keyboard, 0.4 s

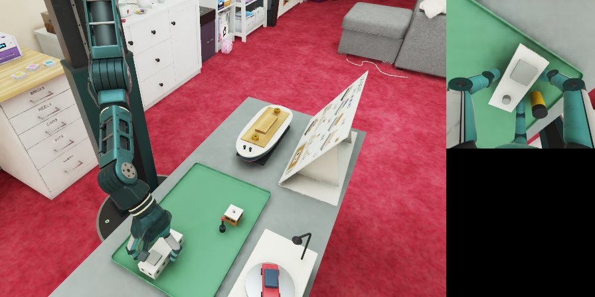R -165 703 410, 0 100 0, -88 0 48, 74, tips 0 -50 153, 36 21 153, -38 22 153. Base. Camera 1516, 1 66 75, 100 -1 0

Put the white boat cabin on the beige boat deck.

> f1 x17 thumb 0 5 -1 index -6 -3 -2 middle 6 -3 -2
